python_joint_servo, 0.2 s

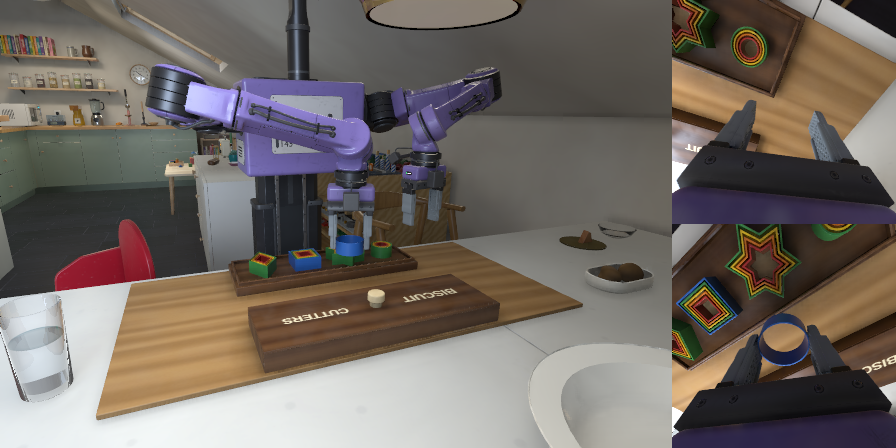R joints 97 21 73 103 67 89 -102, 429 -8 103, 0 0 -100, 39 92 0, 60. L joints 117 55 56 127 71 85 -128, 398 190 131, 0 -1 -100, -19 98 -1, 70. Torso joints 704. Base. Camera 1150 -332 366, -89 36 -27, 37 93 1
right.servo_j([1.698, 0.360, 1.281, 1.800, 1.174, 1.562, -1.783])
right.gripper.move(0.060)
left.servo_j([2.045, 0.969, 0.976, 2.217, 1.239, 1.491, -2.230])
left.gripper.move(0.070)
torso.move(0.704)
base.move(0.000, 0.000, 0.000)

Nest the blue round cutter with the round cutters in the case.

right.servo_j([1.671, 0.193, 1.318, 1.775, 1.157, 1.577, -1.642])
right.gripper.move(0.058)
left.servo_j([2.113, 1.125, 0.884, 2.193, 1.195, 1.533, -2.376])
